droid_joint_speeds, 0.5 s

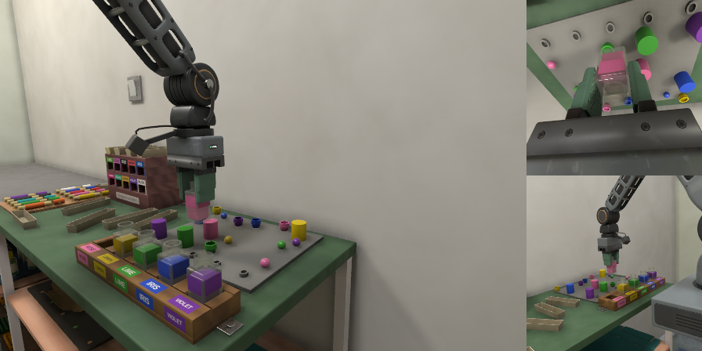R joints -1 24 111 0 45 1, 483 7 123, 0 0 -100, -1 100 0, 33. Torso joints 509. Base. Camera 143 -418 250, 77 61 -18, 62 -78 -1

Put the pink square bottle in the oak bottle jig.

[-0.51, -0.38, 0.44, 0.00, -0.06, 0.51, 0.99, 0.000, 0.000, 0.000, 0.000]
